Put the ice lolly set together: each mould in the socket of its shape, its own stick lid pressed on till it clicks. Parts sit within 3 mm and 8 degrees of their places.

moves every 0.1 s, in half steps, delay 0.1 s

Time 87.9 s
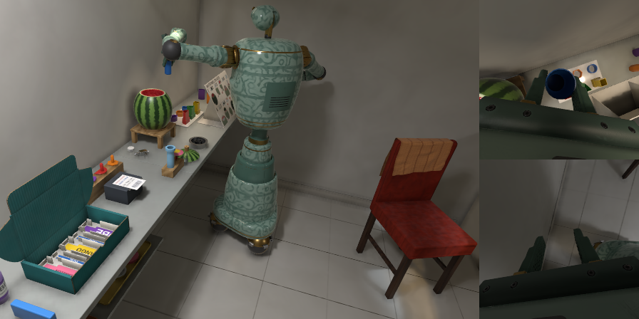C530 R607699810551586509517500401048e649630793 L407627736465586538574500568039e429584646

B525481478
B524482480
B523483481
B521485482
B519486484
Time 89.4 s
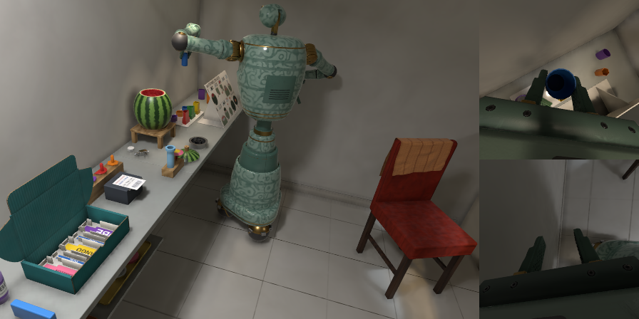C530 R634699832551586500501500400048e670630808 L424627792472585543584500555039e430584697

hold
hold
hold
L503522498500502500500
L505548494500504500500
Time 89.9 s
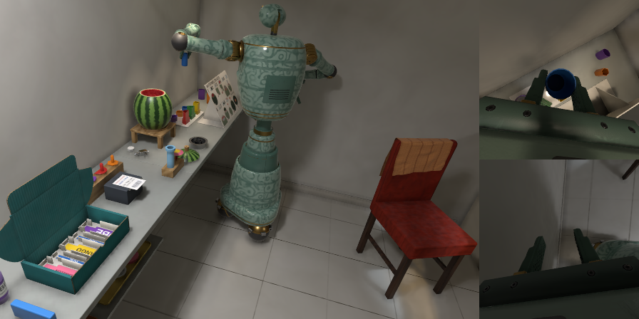C530 R634699832551586500501500400048e670630808 L424627792472585543584500555039e430584697

L507574493500506500500
L510592490500506500500
L512602489500508500500
L511604488500508500500e494516509
L511606488500508500500e490524517
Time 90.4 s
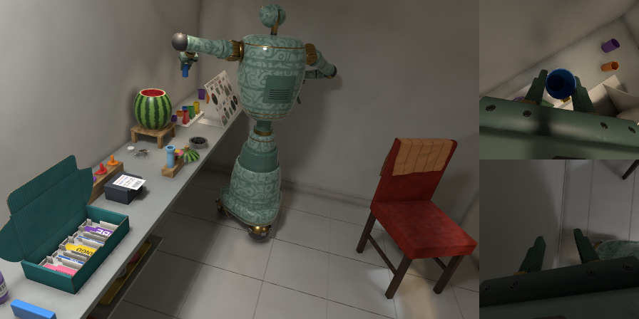C530 R633699832551586500501500400048e670630808 L425648791474586545586500551039e431585696

L512604489500508500500
L512604489500508500500
L511604488498508501500
L511600488498508501500
L510592490500506500500
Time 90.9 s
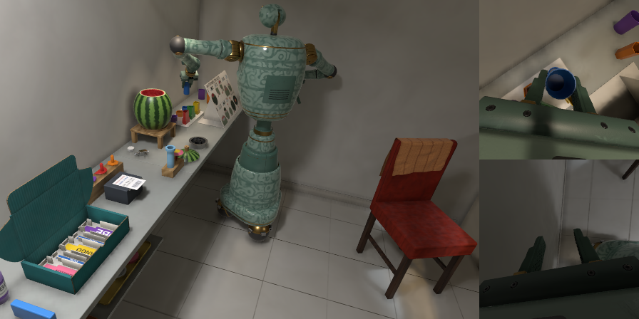C530 R633699832551586500501500400048e670630808 L428677788477586546590500544039e427591703

L509570491500506500500
L505546494
L503524498
hold
L500498500
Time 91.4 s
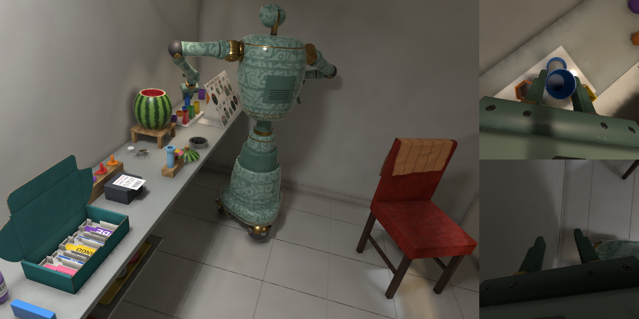C530 R633699832551586500501500400048e670630808 L430694786479586547591500541039e424597710

hold
hold
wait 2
L498498501
hold
hold
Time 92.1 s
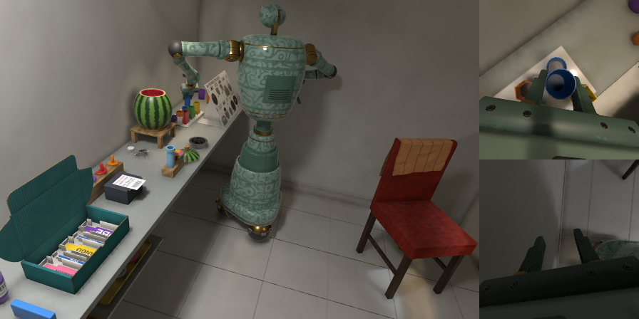C530 R633699832551586500501500400048e670630808 L430693786479586547591500541039e424597710

hold
L492502516
L485506530501502502500
L482512537
L484516533
L489524520
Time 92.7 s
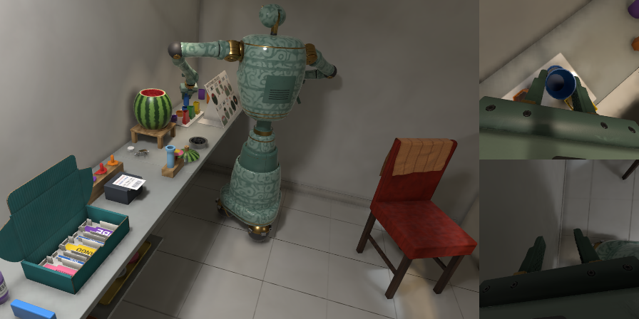C530 R633699832551586500501500400048e670630808 L428695791479586547592500540039e423599714

L496532505
L500536500
L502534499
L502532499
L502528499
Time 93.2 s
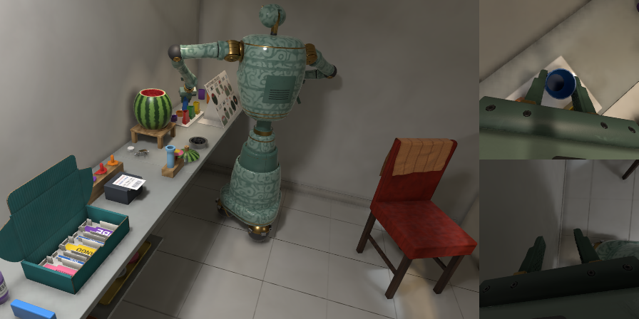C530 R633699832551586500501500400048e670630808 L426702794479585548592500540039e422604720

L499518498
hold
L499502498500500500500
hold
hold
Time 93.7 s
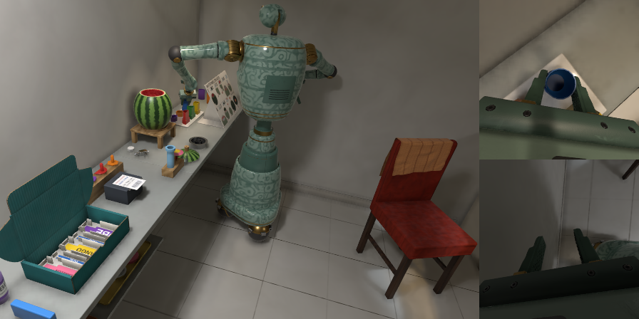C530 R634699832551586500501500400048e670630808 L426707794479585548592500540039e421606722

L500502500498500501521
hold
hold
hold
L500494497
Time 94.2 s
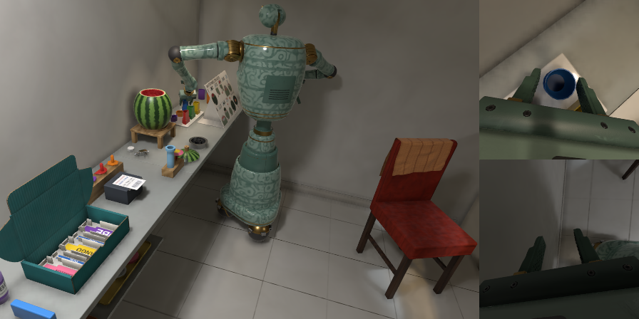C530 R633699832551586500501500400048e670630808 L426707794479585548592500540060e421607723

L502478496
L503456493
L504432492
L508420497499502498500
L525438524495508496500
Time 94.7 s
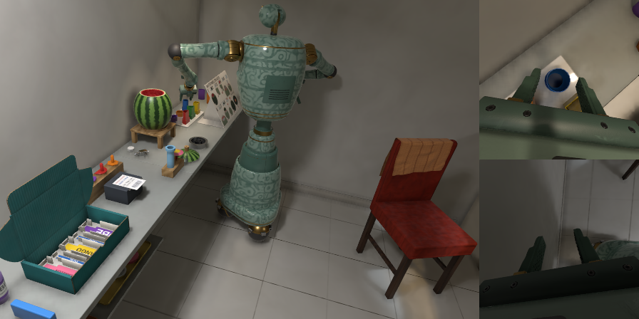C530 R633699832551586500501500400048e670630808 L427696793479585547592500540060e422602717

L542468556492514496497
L553494578490516497500
L554506584490516497500e492538586
L557512584490516497500
L557510584492514499500
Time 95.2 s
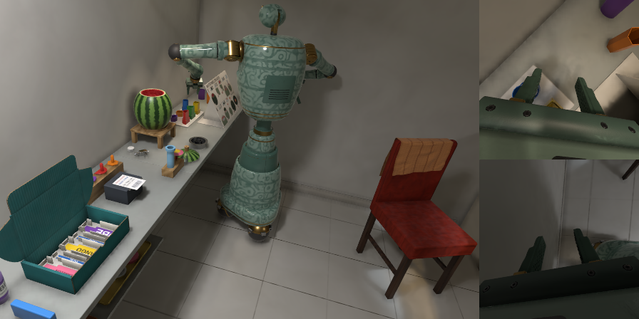C530 R633699832551586500501500400048e670630808 L439691810488589543596500528057e421605726

L558514582492514499500
L556512583492514499500
L556512583490514497500
L557512580492514499500
L554512577492514499500
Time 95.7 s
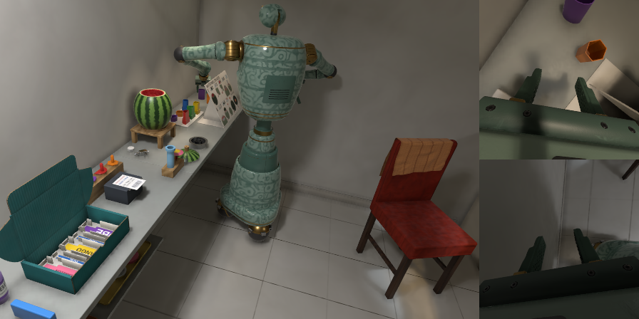C530 R633699832551586500501500400048e670630808 L454695832495593536599500514057e424613752

L550510570493512500500
L538508554494508499500
L525504536497506500500
L511500519
hold
